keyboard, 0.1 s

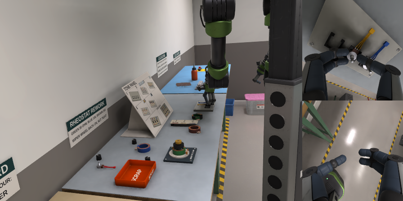R 712 462 1820, 12 87 48, 96 -23 17, 27, tips 0 -23 130, 12 21 131, -12 21 131. L 325 554 1726, -8 100 2, -24 -4 97, 16, tips 0 17 129, 12 -16 130, -12 -16 130. Base. Camera 572, -2 28 96, 100 9 0

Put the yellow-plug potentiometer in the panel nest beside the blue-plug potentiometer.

L> r10 z9 thumb 0 1 0 index 0 -1 0 middle 0 -1 0
